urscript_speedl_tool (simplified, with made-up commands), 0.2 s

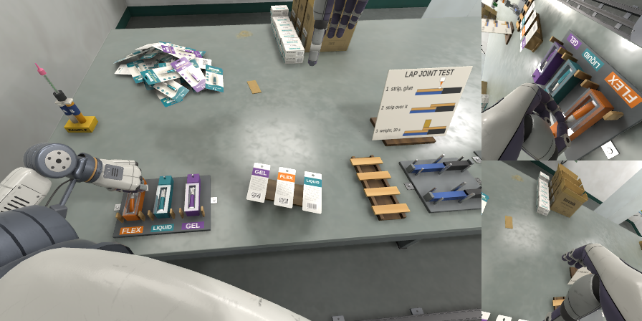R 151 217 441, 0 100 0, 40 0 92, 96, tips 15 -12 123, 21 106 124, 4 106 125, -13 107 122, -28 104 102. L -300 571 325, -13 96 27, -99 -11 -8, 0, tips 18 -38 106, 19 -51 108, 6 -45 63, -10 -42 56, -22 -42 51. Base. Camera 619, 0 80 60, 100 0 0

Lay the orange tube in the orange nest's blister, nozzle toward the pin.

right: speedl(in_tool([0.000, 0.000, 0.000, 0.00, 0.00, 0.00]), a=5)
right: rq_move(0)
right: set_thumb([0.000, 0.000, 0.000])
right: set_index([0.000, 0.000, 0.000])
right: set_middle([0.000, 0.000, 0.000])
right: set_ring([0.000, 0.000, 0.000])
right: set_little([0.000, 0.000, 0.000])
left: speedl(in_tool([0.002, 0.001, 0.004, 0.00, 0.00, 0.00]), a=5)
left: rq_move(254)
left: set_thumb([0.000, 0.000, 0.000])
left: set_index([0.000, 0.000, 0.000])
left: set_middle([0.000, 0.000, 0.000])
left: set_ring([0.000, 0.000, 0.000])
left: set_little([0.000, 0.000, 0.000])
set_base([0.000, 0.000, 0.00])
